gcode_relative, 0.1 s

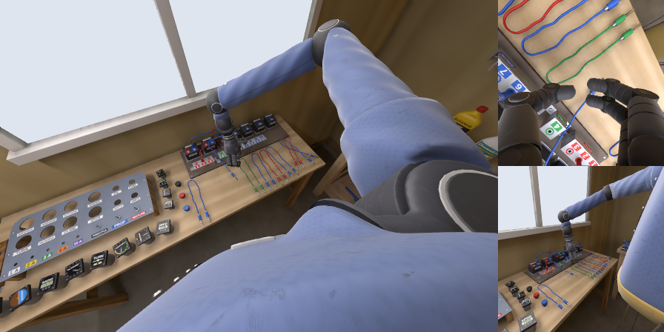R 639 -188 93, -17 -12 -98, -82 56 8, 17, tips 0 -20 159, 15 19 160, -15 19 160. Base. Head -24 57. Camera 123 -33 860, 50 -22 -84, -40 -92 0

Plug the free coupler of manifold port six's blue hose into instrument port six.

G91 G1 X-7.2 Y10.3 Z-19.8 A-0.9 B1.7 C-2.9 S16.4
